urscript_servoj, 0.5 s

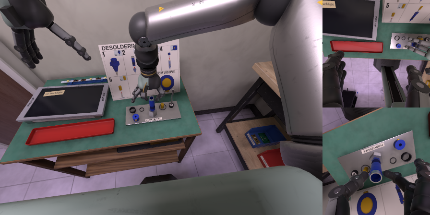R joints 117 9 -113 98 -69 24 101, 501 -5 139, 0 0 -100, 22 97 0, 32, tips 0 -26 145, 23 84 143, 0 23 146, -23 90 139. L joints 156 28 -137 96 -81 53 -132, 498 257 371, 0 0 -100, 0 -100 0, 126, tips 0 76 145, 23 -74 147, 0 -74 147, -23 -74 147. Torso joints 643. Camera 128 -7 580, 58 -7 -81, -11 -99 0
servoj([2.0464, 0.1572, -1.9682, 1.7045, -1.1956, 0.4230, 1.7595]) # right
rq_move(191) # right
set_thumb([0.000, -0.026, 0.145]) # right
set_index([0.023, 0.084, 0.143]) # right
set_middle([0.000, 0.023, 0.146]) # right
set_ring([-0.023, 0.090, 0.139]) # right
servoj([2.7155, 0.4972, -2.3950, 1.6824, -1.4085, 0.9171, -2.3051]) # left
rq_move(0) # left
set_thumb([0.000, 0.076, 0.145]) # left
set_index([0.023, -0.074, 0.147]) # left
set_middle([0.000, -0.074, 0.147]) # left
set_ring([-0.023, -0.074, 0.147]) # left
set_torso([0.643])

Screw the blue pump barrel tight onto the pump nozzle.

servoj([2.1638, 0.1130, -2.1101, 1.7380, -1.0204, 0.5065, 0.7615]) # right
rq_move(182) # right
set_thumb([0.000, -0.028, 0.145]) # right
set_index([0.023, 0.102, 0.130]) # right
set_middle([0.000, 0.026, 0.146]) # right
set_ring([-0.023, 0.101, 0.131]) # right
servoj([2.7142, 0.4989, -2.3941, 1.6847, -1.4068, 0.9147, -2.3023]) # left
set_torso([0.644])
